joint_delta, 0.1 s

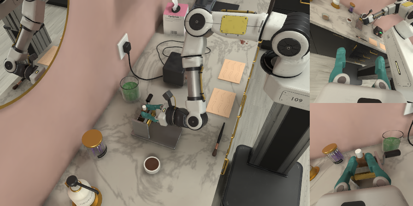R joints 96 90 40 113 3 -99 140, 257 -574 130, 0 -98 -21, -100 0 0, 18. L joints 21 30 5 118 -128 -81 -133, 368 106 315, -19 -89 -41, -96 7 29, 72. Torso joints 878. Camera 776 -272 938, -55 -28 -79, -39 92 -6

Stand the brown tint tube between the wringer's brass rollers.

R501500499502500498500522
